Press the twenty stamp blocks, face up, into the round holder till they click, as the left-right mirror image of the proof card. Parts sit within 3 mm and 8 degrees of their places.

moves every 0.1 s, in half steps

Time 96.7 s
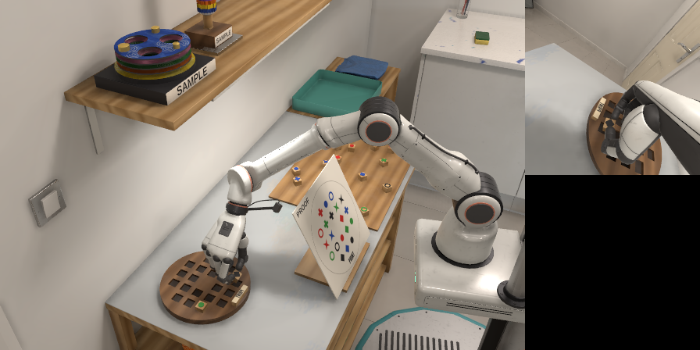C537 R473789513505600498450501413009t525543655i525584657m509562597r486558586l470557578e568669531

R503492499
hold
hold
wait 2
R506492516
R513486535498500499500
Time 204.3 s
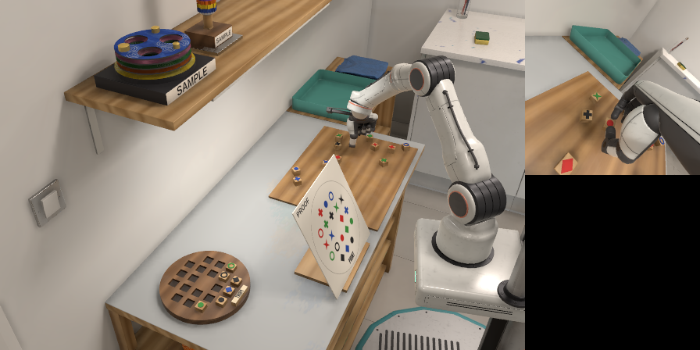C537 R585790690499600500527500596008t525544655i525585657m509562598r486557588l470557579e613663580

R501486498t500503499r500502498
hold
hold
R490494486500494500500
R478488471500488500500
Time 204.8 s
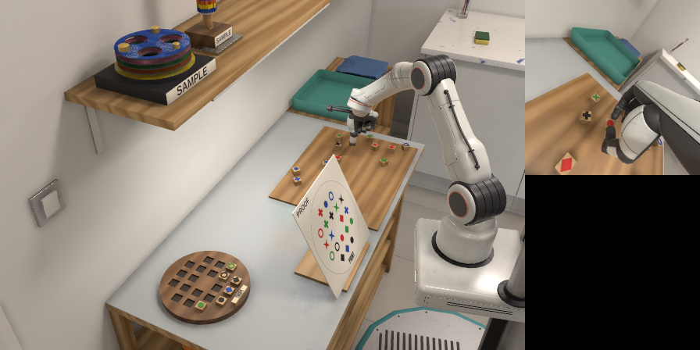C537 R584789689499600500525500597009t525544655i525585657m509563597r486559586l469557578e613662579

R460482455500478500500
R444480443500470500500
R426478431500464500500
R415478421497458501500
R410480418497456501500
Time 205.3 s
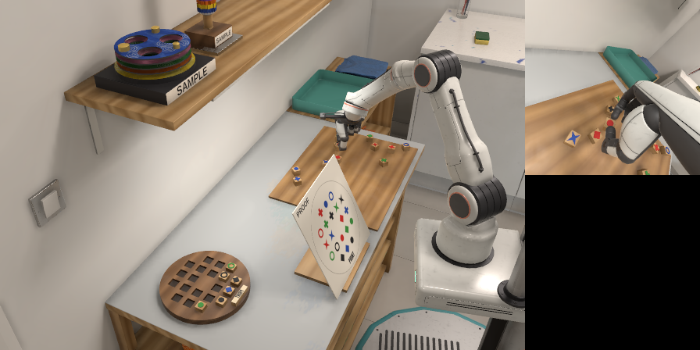C537 R567783673500600500496500600009t525544655i525585657m509563597r486559586l469557578e612654569

R411482416496456502500
R411484414496454502500
R414484416496454502500
R421488423496460502500
R428490427496464502500
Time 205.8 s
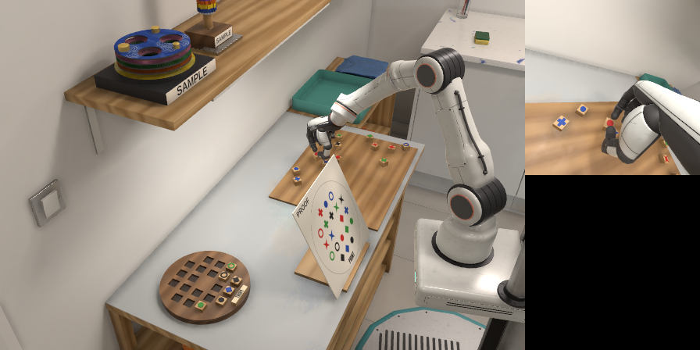C537 R543779651501600498456502590009t525544655i525585657m509563597r486559586l469557578e610649559

R431492429496464502500
R432492428496464502500
R432492425496464502500
R431492422496462502500
R427492417496460502500
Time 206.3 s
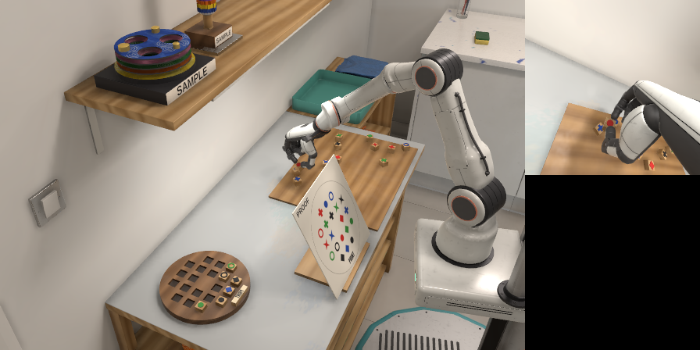C537 R525777632502600497428503569009t525544655i525585657m509563597r486559586l469557578e607648554

R423490412497458501500
R422490407497456501500
R423492405494456501500
R427494407494456501500
R430496402496454502500
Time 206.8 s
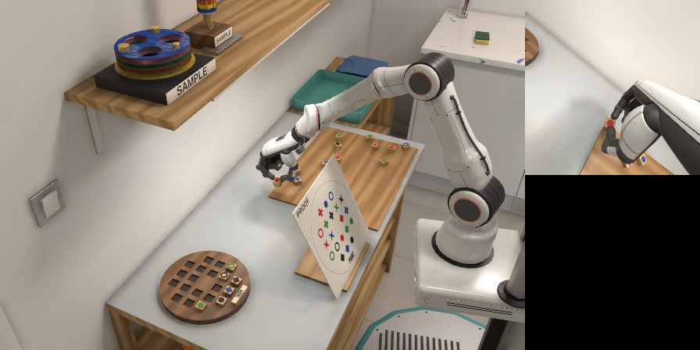C537 R505776608504600497406505534009t525544655i525585657m509563597r486559586l469557578e600649550

R433496402496456502500
R434496400494456501500
R436498399496456500500
R437500395497454501500
R440500394497456501500
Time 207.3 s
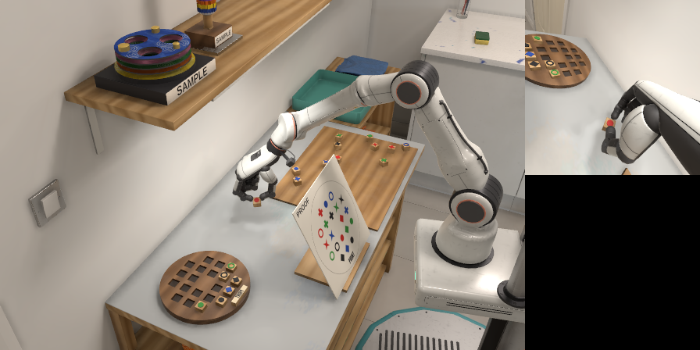C537 R487776580507600498401507492009t525544655i525585657m509563597r486559586l469557578e591653547

R444502395496456500500
R446504392496456500500
R449506391497456501500
R448506388497456501500
R451508388497456501500
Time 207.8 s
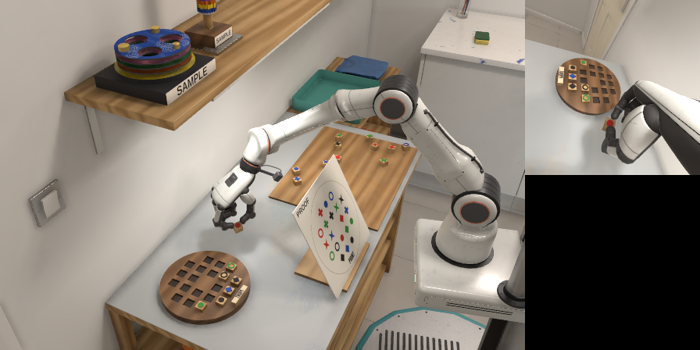C537 R472778551509600501413508452009t525544655i525585657m509563597r486559586l469557578e579660541

R455510385497456501500
R459514383498458499500
R463516383498458499500
R470518395496462500500
R478518409497468501500
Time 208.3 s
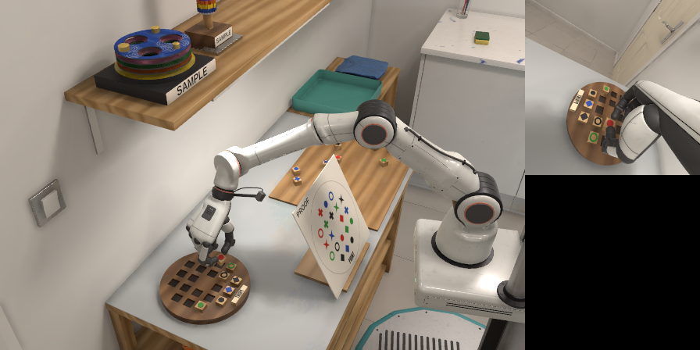C537 R461782521510599505439510422009t525544655i525585657m509563597r486559586l469557578e565673532

R483520430497476501500
R489520447497482501500
R496518469497490501500
R500512486499496502500
R500504496
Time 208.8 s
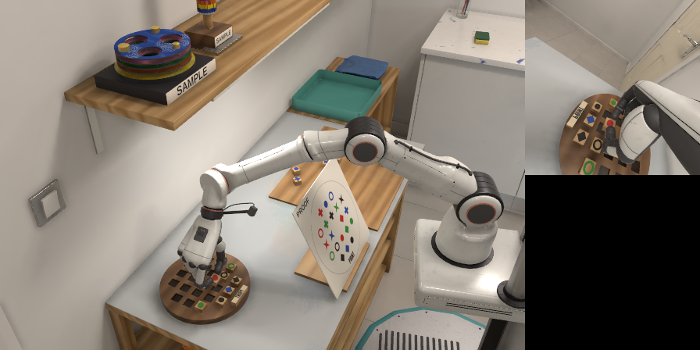C537 R458787508509599506451509413009t525544655i525585657m509563597r486559586l469557578e560681527

hold
hold
hold
hold
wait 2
R502498504
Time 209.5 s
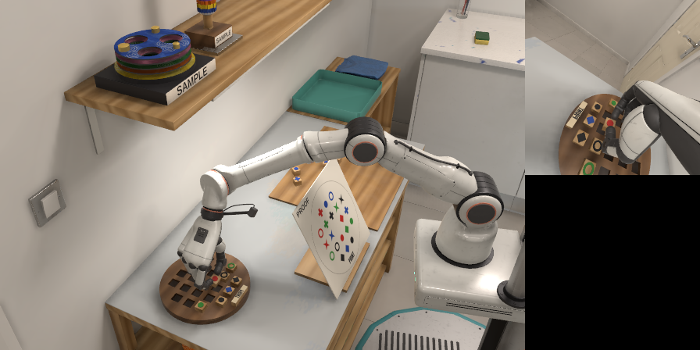C537 R458787508509599505451509413009t525544655i525585657m509563597r486559586l469557578e560681527

R504498505
hold
hold
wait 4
R502498501497500493500
R502498501493500488500
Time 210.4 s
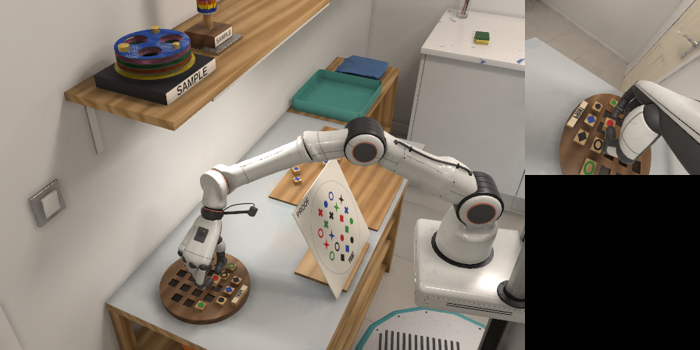C537 R459787508510599505451509413009t525544655i525585657m509563597r486559586l469557578e559682528

R499502502489500484500
R498502503487500480500
R500502504488500478500
R501500503489500481500
R502500501491500487500
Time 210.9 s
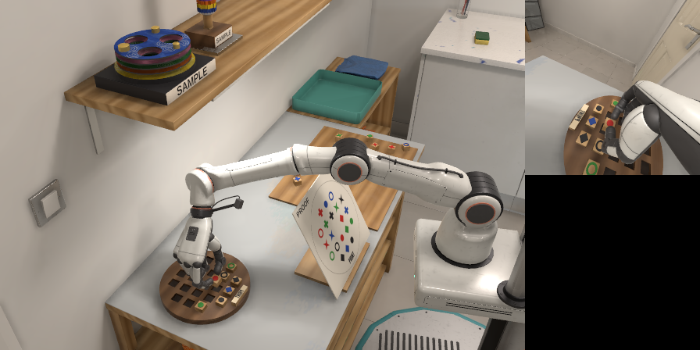C537 R459788508528596494453508412009t525544655i525585657m509563597r486559586l469557578e552701531

R503502502495500492500
hold
hold
hold
hold
hold
